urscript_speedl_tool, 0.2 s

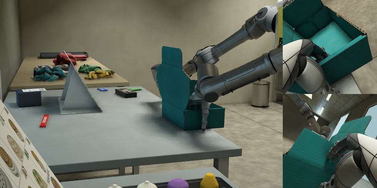R 149 302 1718, 19 70 -69, 2 -70 -71, 61, tips 12 12 134, 25 90 135, 7 90 135, -12 90 131. L 231 383 1448, 4 100 1, 27 0 -96, 61, tips 12 -12 134, 25 -89 135, 6 -90 135, -11 -90 131. Base. Camera 1182, 0 18 98, 100 0 0

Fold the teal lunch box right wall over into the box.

speedl(in_tool([-0.003, 0.036, 0.100, 0.27, -0.04, -0.57]), a=5) # right
rq_move(95) # right
set_thumb([-0.002, -0.005, 0.000]) # right
set_index([-0.001, 0.005, 0.000]) # right
set_middle([0.000, 0.006, 0.000]) # right
set_ring([0.000, 0.006, 0.000]) # right
speedl(in_tool([0.000, 0.000, 0.000, 0.00, 0.00, 0.00]), a=5) # left
rq_move(86) # left
set_thumb([0.000, 0.000, 0.000]) # left
set_index([0.000, 0.000, 0.000]) # left
set_middle([0.000, 0.000, 0.000]) # left
set_ring([0.000, 0.000, 0.000]) # left
set_base([-0.001, 0.000, 0.00])
